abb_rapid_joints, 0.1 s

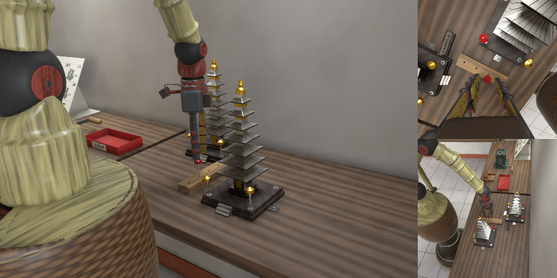R joints -6 8 45 98 0 29 67, 502 53 106, 0 0 -100, -87 -49 0, 36. Torso joints 250. Base. Camera -257 -604 514, 73 59 -35, 61 -79 -5
MoveAbsJ [-6.3,7.6,44.9,98.2,0.1,28.9,67.0], vmax, fine, tool0;
g_MoveTo 36.0;
Set_torso [250.3];
Set_base [0.0,0.0,0.0];

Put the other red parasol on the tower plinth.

MoveAbsJ [-6.3,9.1,45.6,97.4,0.1,27.5,66.8], vmax, fine, tool0;
